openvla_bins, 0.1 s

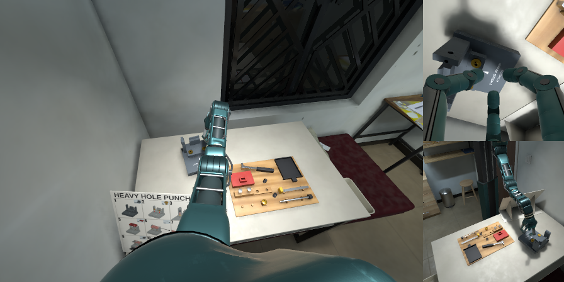R 3 -12 872, -7 70 71, 15 72 -68, 31, tips 0 -24 152, 21 12 152, -21 12 152. Base. Head -26 50. Camera 835, 0 -64 -77

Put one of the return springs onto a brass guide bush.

143 133 131 126 130 134 54 128 128 128 128 128 128 128 128 128 128 128 128 128 128
